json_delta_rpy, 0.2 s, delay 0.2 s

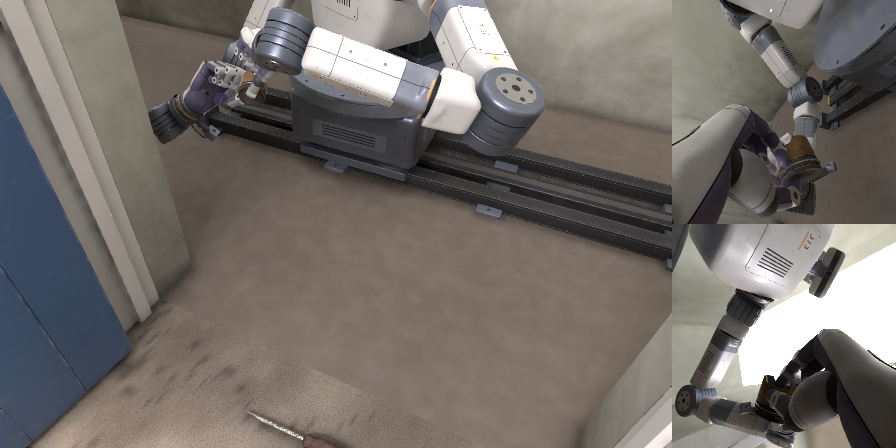R 402 103 336, -31 93 20, -64 -35 68, 0, tips 20 34 122, 17 51 122, 6 45 63, -10 43 56, -22 41 51. L 407 134 360, 26 -53 -81, 59 75 -30, 6, tips 15 -23 119, 21 -44 104, 6 -45 63, -10 -42 56, -22 -42 51. Base. Camera 744 891 746, -42 -61 -67, -82 57 1

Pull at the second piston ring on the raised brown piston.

{"left": {"position": {"x": -1.5, "y": -2.0, "z": 0.7}, "rotation": {"roll": -0.2, "pitch": 0.5, "yaw": -0.8}, "grip": 0.00}}
